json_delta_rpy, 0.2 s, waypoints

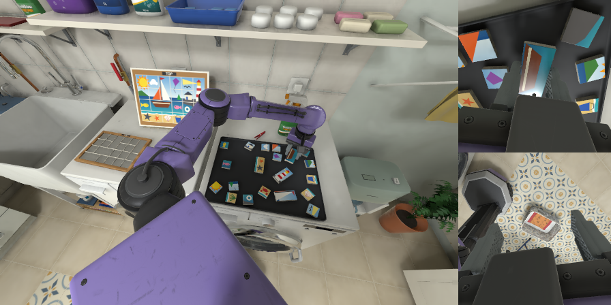R 258 -561 464, 0 0 -100, 0 -100 0, 94. L 591 208 38, 0 0 -100, 31 -95 0, 37. Base. Head 50 52. Camera 99 58 607, 39 47 -79, 77 -64 0

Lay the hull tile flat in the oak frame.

{"right": {"position": {"x": -0.5, "y": -0.4, "z": -0.2}, "rotation": {"roll": 0.0, "pitch": -0.1, "yaw": 0.0}}, "left": {"position": {"x": -9.2, "y": 9.0, "z": 35.9}, "rotation": {"roll": 0.0, "pitch": 0.0, "yaw": -1.0}, "grip": 0.00}, "head": {"pan": -0.1, "tilt": 0.0}}
